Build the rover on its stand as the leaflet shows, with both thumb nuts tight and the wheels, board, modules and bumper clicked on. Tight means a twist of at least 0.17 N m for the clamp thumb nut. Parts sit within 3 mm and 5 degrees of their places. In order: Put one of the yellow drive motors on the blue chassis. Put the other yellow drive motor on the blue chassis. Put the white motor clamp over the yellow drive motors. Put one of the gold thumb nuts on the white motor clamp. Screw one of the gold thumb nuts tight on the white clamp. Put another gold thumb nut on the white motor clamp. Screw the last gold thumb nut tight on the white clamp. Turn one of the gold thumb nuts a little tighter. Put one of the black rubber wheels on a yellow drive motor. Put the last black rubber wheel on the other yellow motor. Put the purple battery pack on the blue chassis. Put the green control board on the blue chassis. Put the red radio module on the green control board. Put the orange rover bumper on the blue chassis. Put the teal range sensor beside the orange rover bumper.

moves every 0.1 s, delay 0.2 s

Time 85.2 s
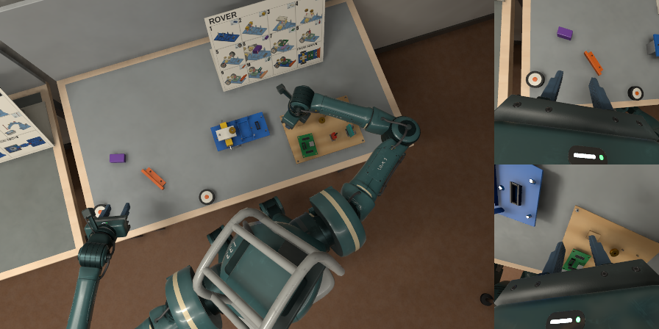C580 R545783341501600500553500585046e613724311 L399761262496579562600500508050e399709153

R535504506500457500500
R533503506500459500500
R531503505500463500500
R526504504500469500500
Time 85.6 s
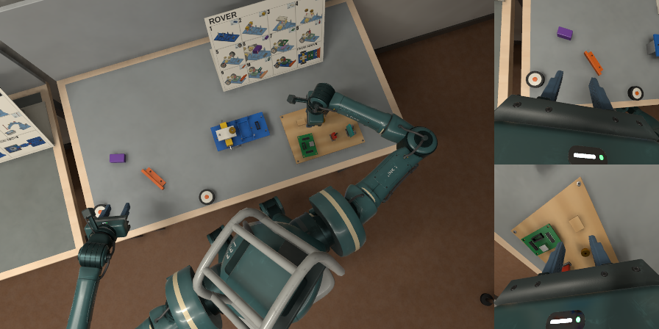C580 R560785344500600500492500600046e622721302 L399761262496579562600500508050e399709153

R521506504500475500500
R513512503500483500500
R507516501500491500500
R502512500
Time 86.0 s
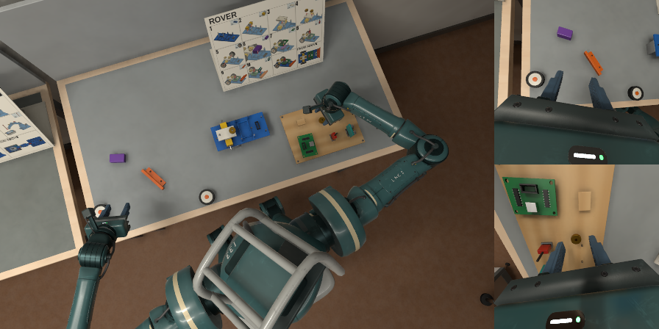C580 R571786346500600500448500586046e627719296 L399761262496579562600500508050e399709153

hold
R500500500
hold
hold
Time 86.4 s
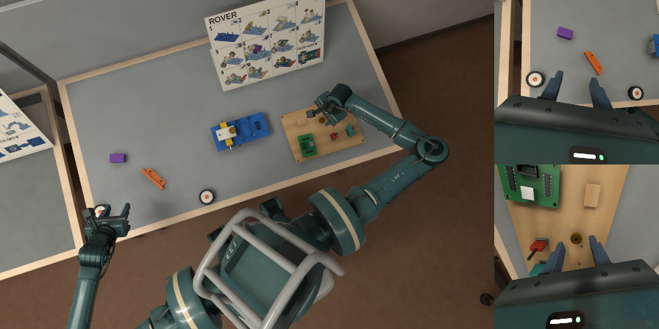C580 R573791346500600500441500581046e627719296 L399761262496579562600500508050e399709153

hold
R501508500
R501516500499499500500
R501519500
R501516500
R501509500
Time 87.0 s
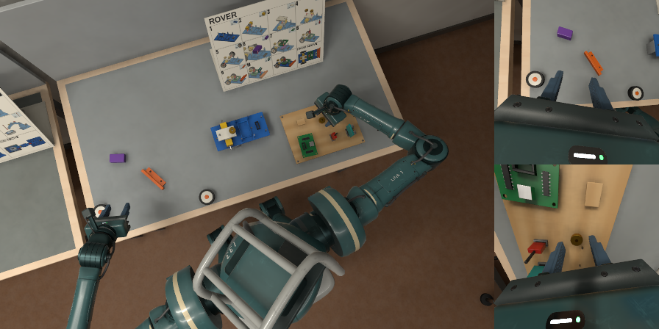C580 R574794346500600500441500581046e627720297 L399761262496579562600500508050e399709153

R500503500
hold
R500500500500500500460
R500500500500500500460
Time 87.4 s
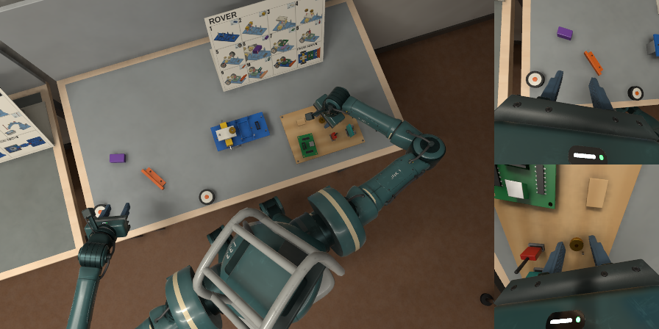C580 R574799346500600500441500581046e626721297 L399761262496579562600500508050e399709153

R500500500500500500460
hold
hold
hold
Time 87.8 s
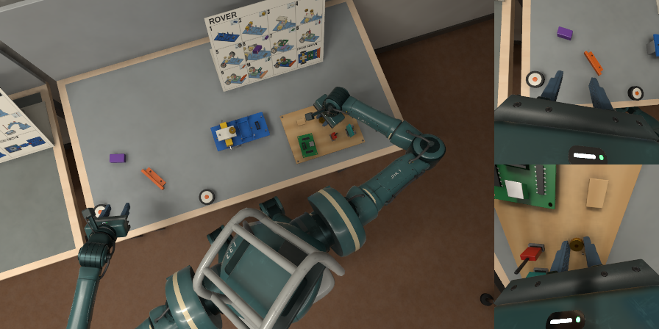C580 R574799346500600500441500581023e626721298 L399761262496579562600500508050e399709153

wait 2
R500489500
R499477500
R495471499500497500500
R488474498500492500500
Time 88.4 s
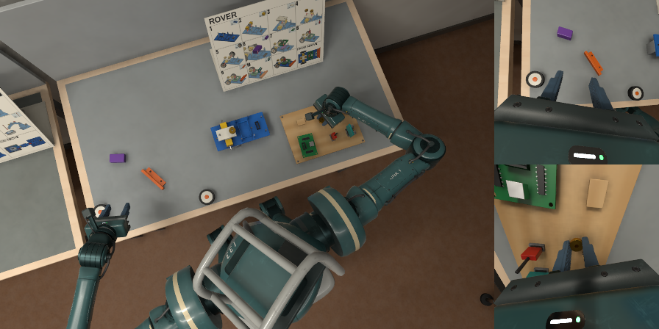C580 R574797346500600499441500581021e626720297 L399761262496579561600500508050e399709153

R477481496500484500500
R466488494500477500500
R456492492500470500500e481506524
R449492491500466500500
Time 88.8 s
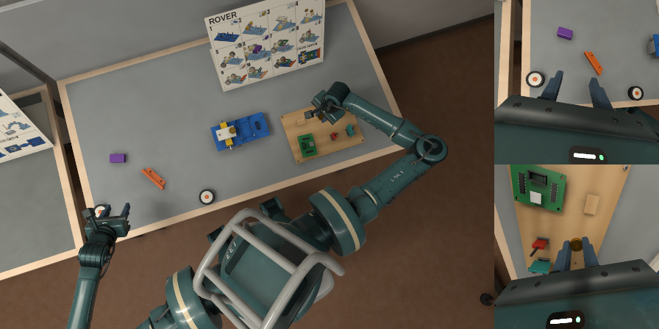C580 R568786345500600500431500573021e626720298 L399761262496579562600500508050e399709153

R446491490500464500500
R446492489500463500500
R446491490500463501500
R445491490500463501500
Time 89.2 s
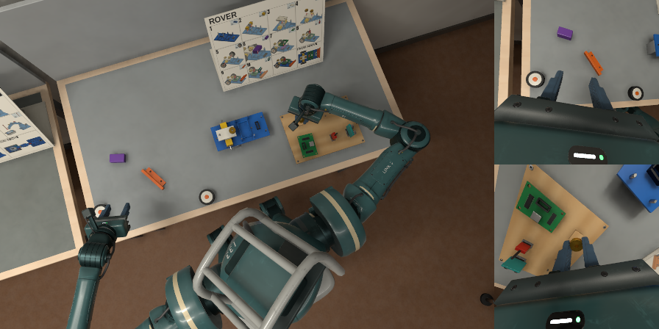C580 R548783341500600500405500533021e615723309 L399761262496579561600500508050e399709153

R445491490500463501500
R445491491500463501500e453501523
R446491490500463500500e451499520
R446491490500463500500e447497517
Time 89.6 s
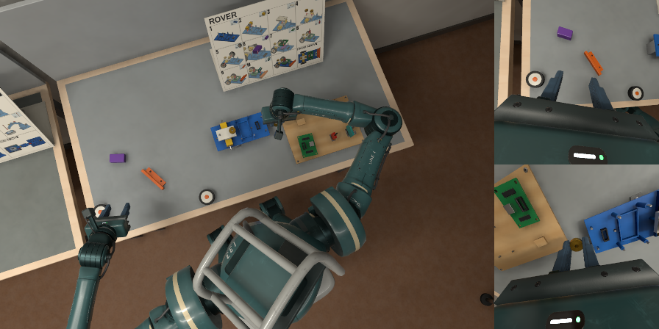C580 R524779337500600500402500478021e598726321 L399761262496579561600500508050e399709153

R446491490500463501500
R446491490500463501500
R449492490500465501500
R454493492500469501500
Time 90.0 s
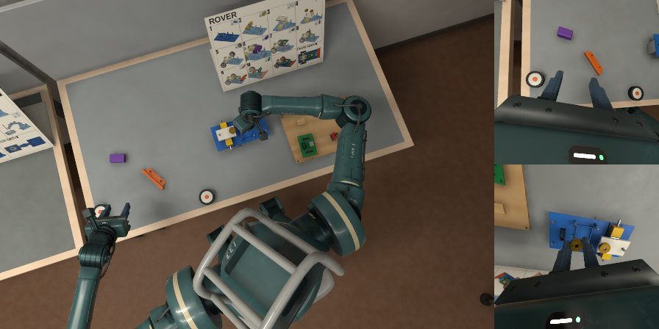C580 R501775333500600500429500430021e576725328 L399761262496579561600500508050e399710153

R462498493500474501500
R471504495500480501500
R482512497501488501500
R491517498501494500500
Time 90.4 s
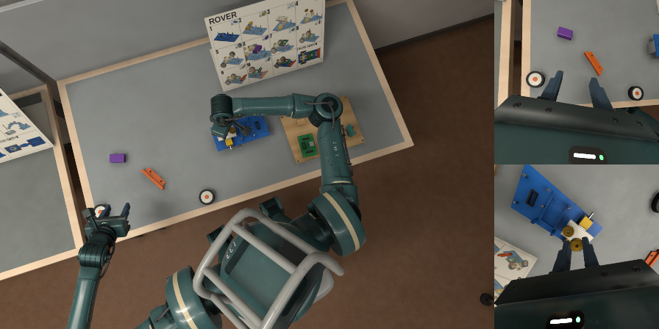C580 R481773329500600499468499405021e556724329 L399761262496579561600500508050e399710153

R497513499500498500500
hold
hold
hold
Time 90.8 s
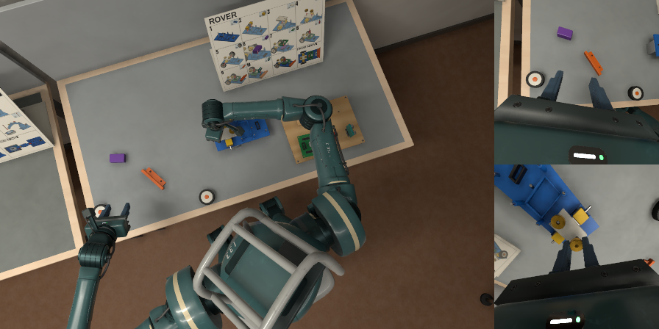C580 R476778328500600500480500402021e551727328 L399761262496579561600500508050e399710153

R500502500
R500504499
R500506499500500499500
R500506499
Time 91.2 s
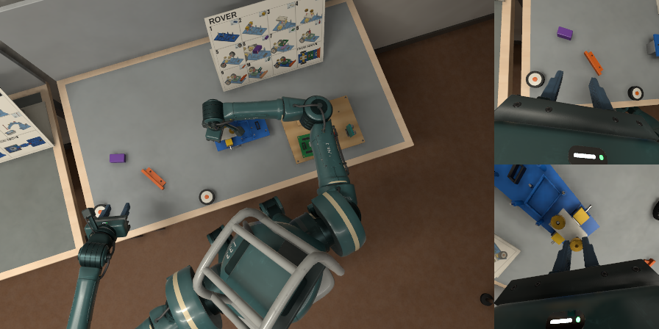C580 R476779328500600500479500402021e551727328 L399761262496579562600500508050e399710153

R500506500
R500506500
R500504500
hold
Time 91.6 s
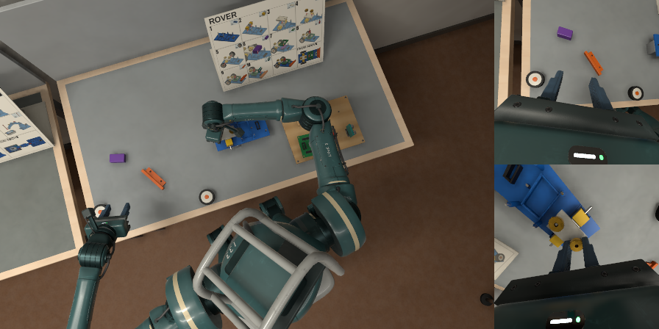C580 R476781328501600500479500402021e551728328 L399761262496579562600500508050e399710153

hold
R500501500501523500500
R500501500501546500500
R500501500501556500500
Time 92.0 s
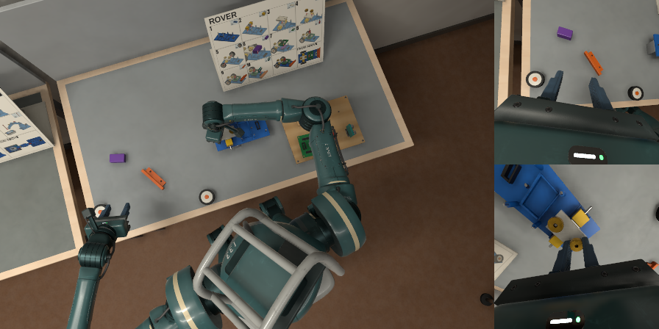C580 R476782328500600499467499406021e551728328 L399761262496579562600500508050e399710153

R500501500501557499500
R500501500501557499500
R500501500501557499500
R500501500501557499500
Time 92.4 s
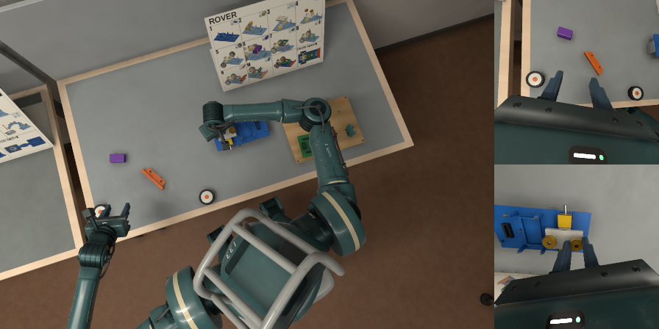C580 R476782328500600500413500451021e551730328 L399761262496579562600500508050e399710153

R500500500501557499500
R500500500501557500500
R500500500501557500500
R500500500500557499500
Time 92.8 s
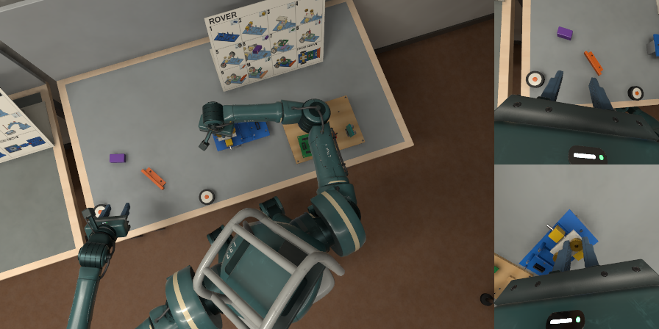C580 R476782328500600500409500541021e551732327 L399761262496579562600500508050e399710153

R499500500500557499500
R499500500501557500500e498510497
R499500500501556500500
R499500500501556500500
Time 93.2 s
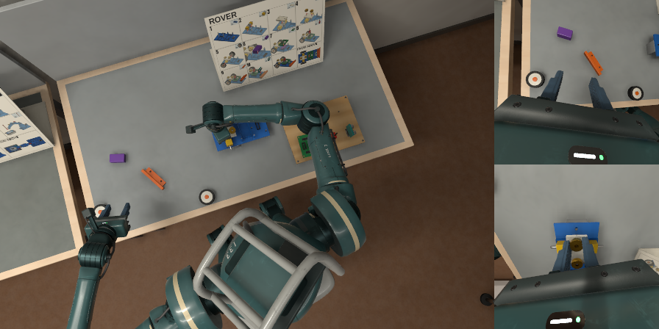C580 R476782328501600500460500592021e551733327 L399761262496579562600500508050e399710153

R499500500501557500500
R499500501501557499500
R499500501501557499500
R499500501501557500500
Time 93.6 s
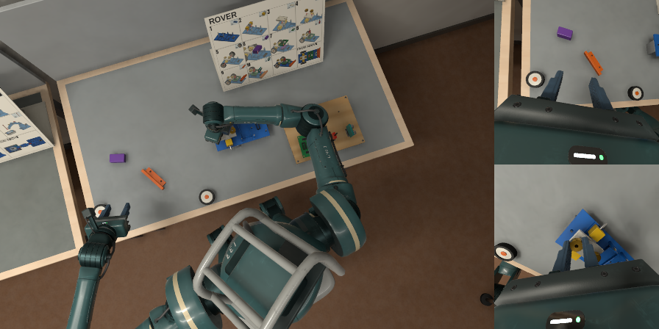C580 R476782328501600500541500591021e551737326 L399761262496579561600500508050e399709153

R499500501501557500500
R499500501501557500500e500498501
R499500501501557499500
R500500501501557499500
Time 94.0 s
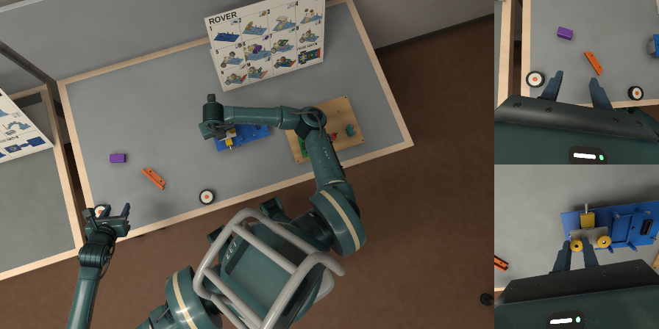C580 R476782327500600499595500531021e550740325 L399761262496579562600500508050e399709153

R500500501501557499500e499499500
R500500501501557499500e500496501
R500500501501557499500
R500500501501557499500
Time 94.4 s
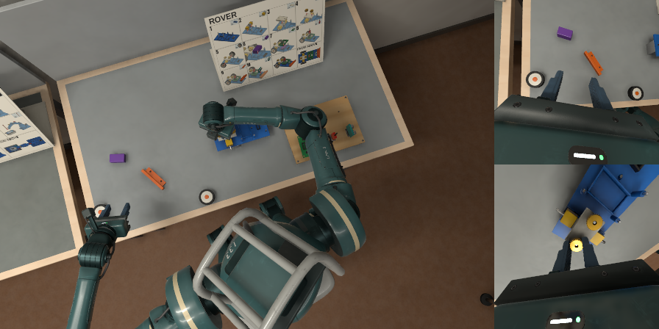C580 R476782327500600499587500450021e550740325 L399761262496579562600500508050e399709153

R500500501501553499500
R500500501500534500500
hold
hold
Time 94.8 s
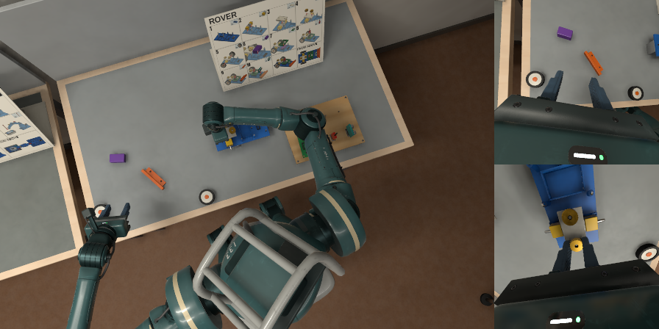C580 R476782328500600500526500404021e550742324 L399761262496579562600500508050e399709153

hold
R500500501500500500510
hold
hold
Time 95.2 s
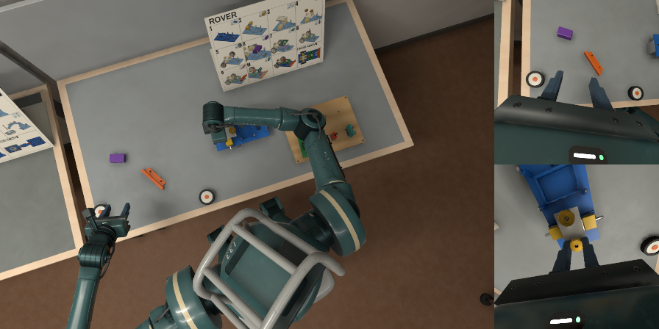C580 R476782328500600499522499402022e550742324 L399761262496579562600500508050e399709153

hold
R500500499500487500500
R500500499500465500500
R500500500500449500500
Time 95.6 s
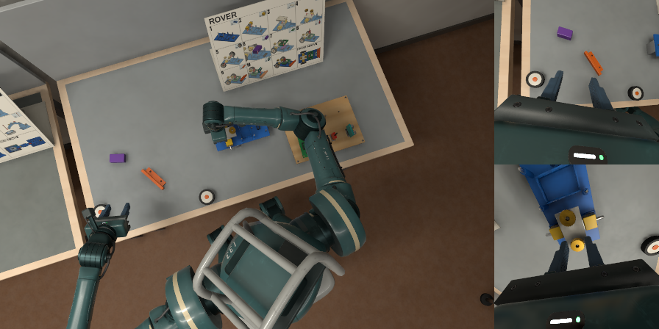C580 R476782328500600499524499403031e550742324 L399761262496579562600500508050e399709153

R500500500500444500500
R500500500500444500500
R500500500499444500500
R500500500499443501500
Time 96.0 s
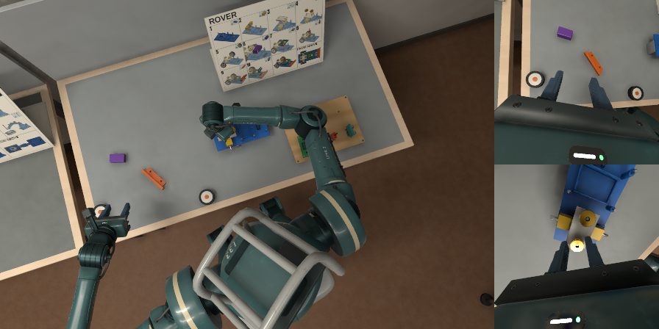C580 R476782328501600500582499443031e550739325 L399761262496579562600500508050e399709153

R500500500499443501500
R501500500500443500500
R500499500500444500500
R500500500499443500500
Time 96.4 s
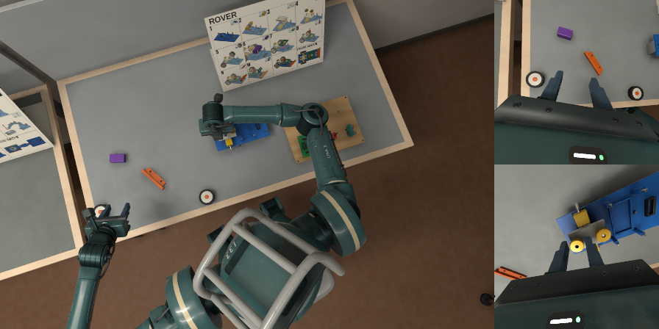C580 R476782328501600500597499523031e551736326 L399761262496579562600500508050e399709153

R500500500499443501500
R500500500499443501500
R500500500500444500500
R500500500500443500500
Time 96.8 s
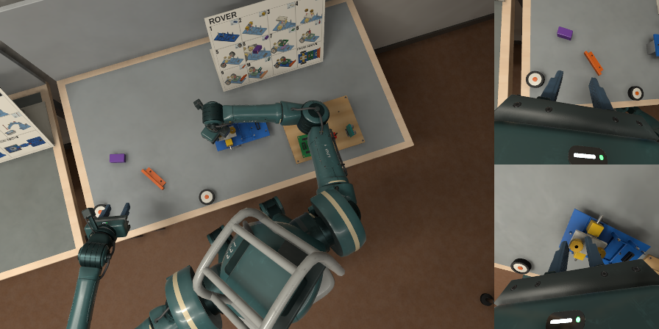C580 R476782328501600500548500588031e551733327 L399761262496579562600500508050e399709153

R500500500499443500500
R500500500499443501500
R500500500499443501500
R500500500500443500500
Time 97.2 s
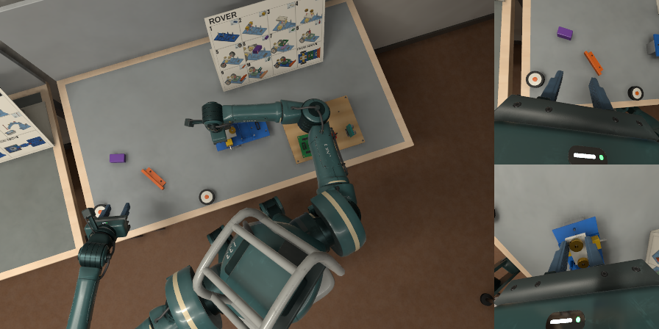C580 R476782328501600500467500594031e551731327 L399761262496579562600500508050e399709153

R500500500500444500500
R500500500499444500500
R500500500499443500500
R500500500499443501500
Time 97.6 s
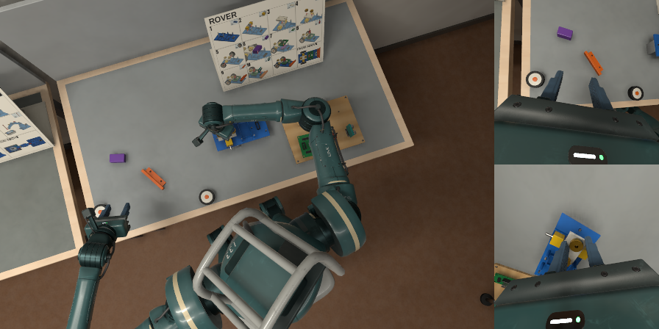C580 R476782328501600500408501539031e551729328 L399761262496579562600500508050e399709153

R500500500499443501500
R500500500500443500500
R500500500500444500500
R500500500499444500500
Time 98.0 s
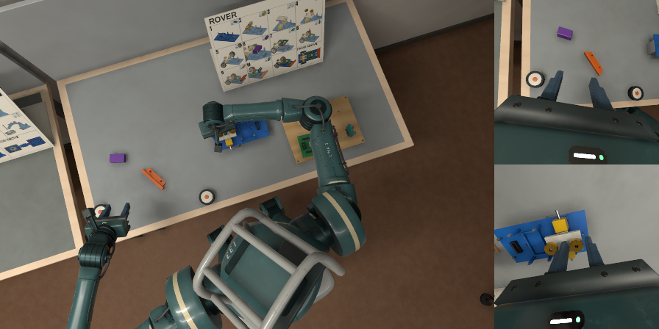C580 R476782328500600500409500458031e551727328 L399761262496579562600500508050e399709153

R500500500499443500500
R500500500500456500500
R500500500500478500500
R500500500500494500500
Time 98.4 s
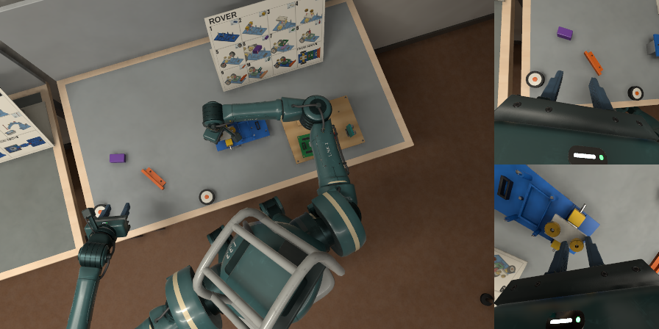C580 R476782328501600500469500405031e551726328 L399761262496579562600500508050e399709153

hold
R500500500500500500483
hold
hold
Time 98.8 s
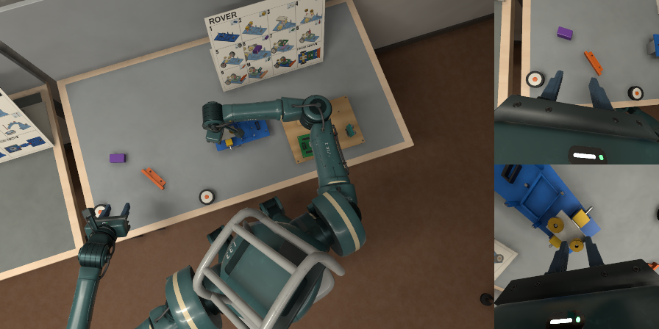C580 R476782328501600500479500402031e551726328 L399761262496579562600500508050e399709153

hold
R500500500500513500500
R500500500500535500500
R500500500501550500500
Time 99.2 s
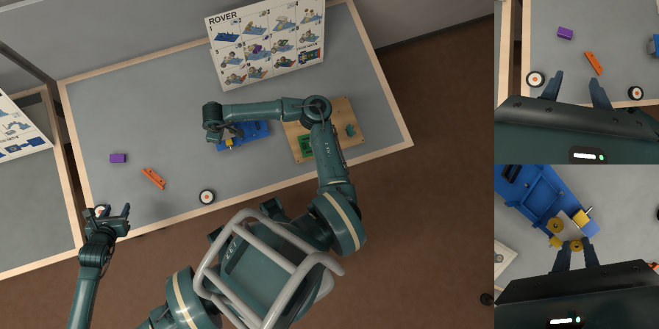C580 R476782328501600500473500404023e551726328 L399761262496579562600500508050e399709153

R500500500501556500500
R500500500501557500500
R500500501500557500500
R500500500500556499500
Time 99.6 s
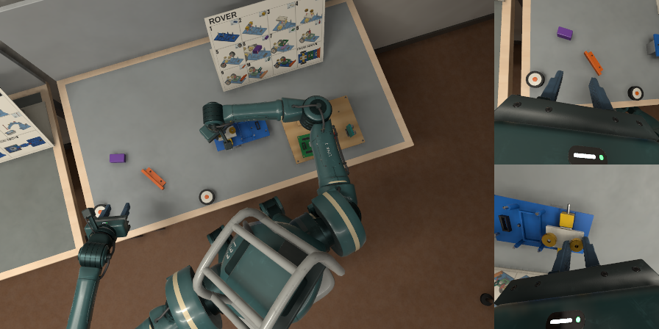C580 R476782328500600500418500442023e551727328 L399761262496579562600500508050e399709153

R500499500501556499500
R500500500501557499500
R500499500501557500500
R500499500501557500500
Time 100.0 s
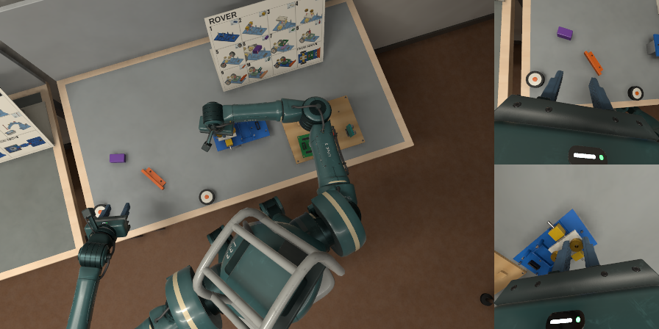C580 R476782328500600500402500521023e551728328 L399761262496579561600500508050e399709153

R500499500500557500500
R500499500500556499500
R500499500501556499500
R500499500501557500500
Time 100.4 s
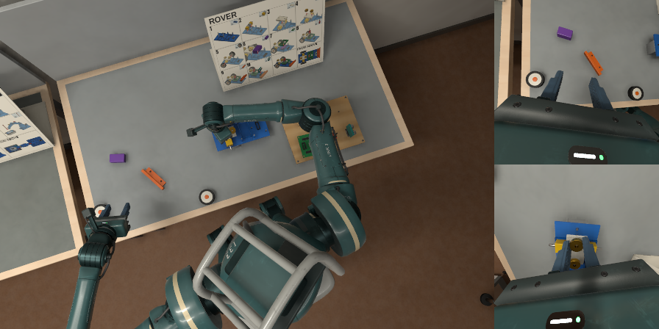C580 R476782328501600500459500591023e551730327 L399761262496579561600500508050e399709153

R499499500501557500500
R499499501501557500500
R499499501501556500500
R500499501501556500500
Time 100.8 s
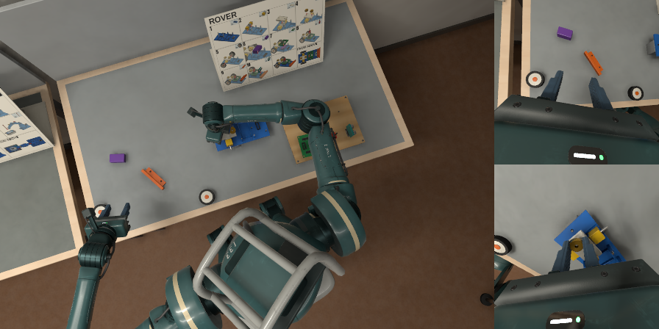C580 R476782328501600500531500595023e551732327 L399761262496579562600500508050e399709153

R500499500501557500500
R500499500501557499500
R499499501501556499500
R499499501501556499500
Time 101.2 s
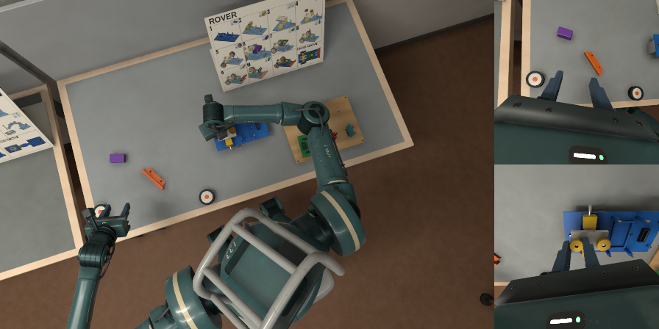C580 R476782328500600499595500532023e551735326 L399761262496579561600500508050e399709153

R500499500501557500500
R500499500501557500500
R500499500500556500500
R500500500500557500500
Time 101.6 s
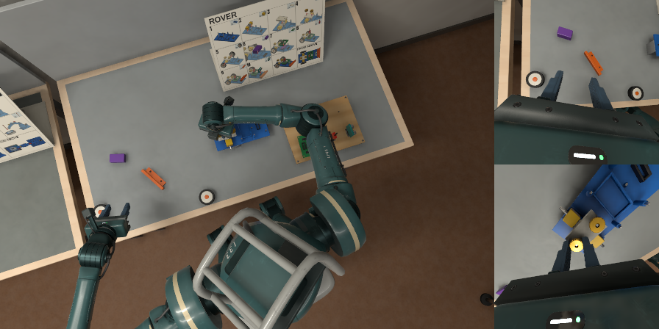C580 R476782328501600500592499460023e550737326 L399761262496579561600500508050e399709153

R499500500501557500500
R500500500501544500500
R500499500500522500500
hold
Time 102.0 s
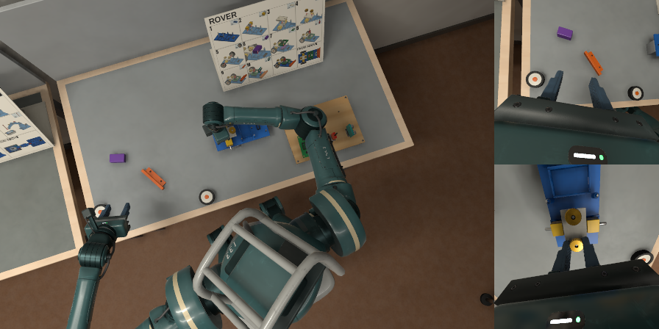C580 R476782328500600500534500406023e550740325 L399761262496579562600500508050e399709153

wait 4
R500498500
hold
hold
hold
R499499500500500500510
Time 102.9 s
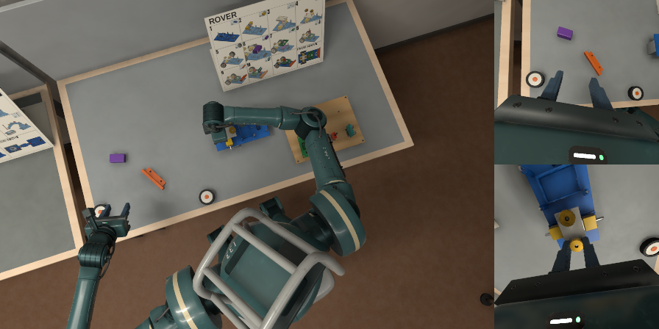C580 R476782328500600500524500403023e550741325 L399761262496579561600500508050e399709153

R499499500500500500509
hold
hold
R501501500500488500500
R501501500500465500500
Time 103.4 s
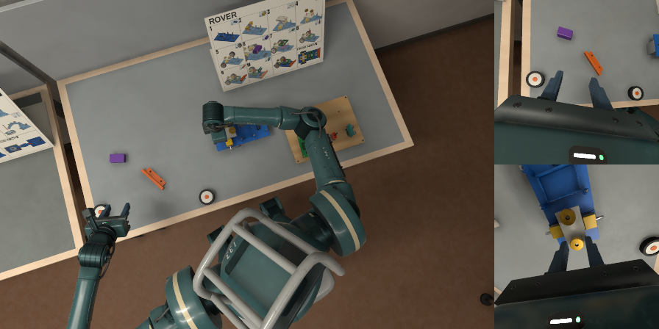C580 R476781328500600500524500403032e550740325 L399761262496579562600500508050e399709153

R500500500500449500500
R500500500499444500500
R500500500499444500500
R500500500500443500500
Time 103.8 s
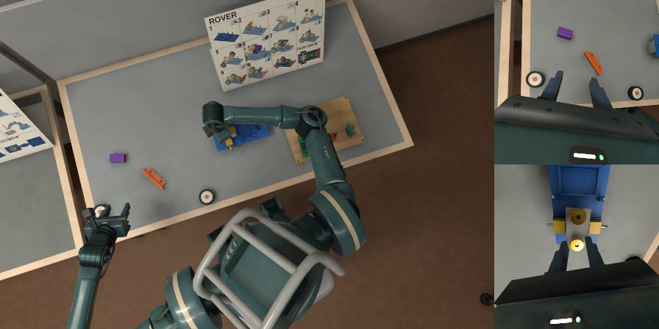C580 R476782328500600500562500422032e550739325 L399761262496579562600500508050e399709153

R500500500500443501500
R501500500499443501500
R501500500499444500500
R500500500500444500500
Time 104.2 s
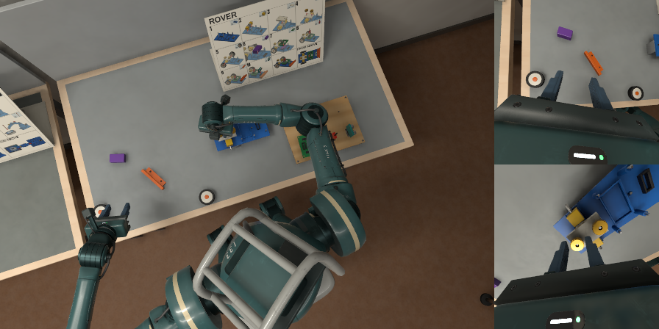C580 R476782328501600500600499494032e550736326 L399761262496579562600500508050e399709153

R499500500500443500500
R500500500499443500500
R500500500499443501500
R500500500500443501500
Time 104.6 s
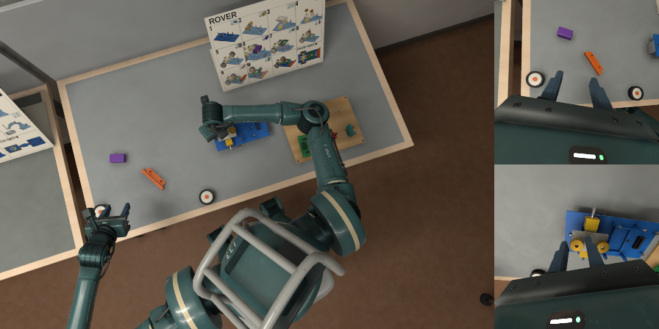C580 R476782328501600500564499577032e550732327 L399761262496579562600500508050e399709153

R500500500500443500500
R500500500499443500500
R500500500499444500500
R500499501499444501500
